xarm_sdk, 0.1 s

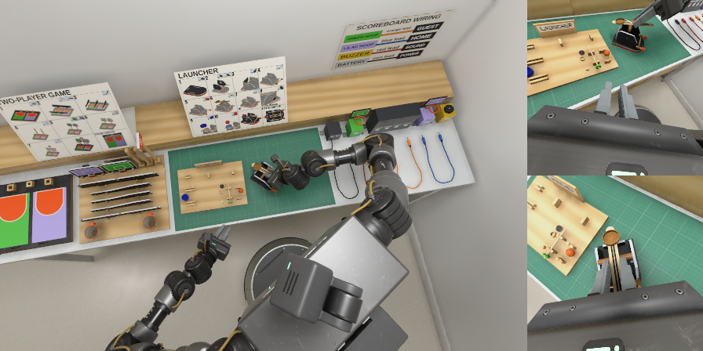R 452 -217 88, 56 14 -82, 23 -97 -1, 17. L 387 69 132, 30 -73 -61, -93 -37 -1, 14. Base. Camera 177 57 1385, 21 -19 -96, -67 -74 0
right.set_servo_cartesian([452.3, -217.0, 87.9, -179.6, -35.2, 13.1])
right.set_gripper_position(130)
left.set_servo_cartesian([386.8, 69.4, 131.8, -179.5, -52.1, -68.5])
left.set_gripper_position(106)
base.move(0.0, 0.0, 0.0)

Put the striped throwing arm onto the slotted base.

right.set_servo_cartesian([451.8, -216.6, 79.5, -180.1, -35.5, 13.9])
right.set_gripper_position(0)
left.set_servo_cartesian([386.9, 69.5, 131.8, -179.5, -52.1, -68.5])
base.move(0.1, 0.0, 0.0)
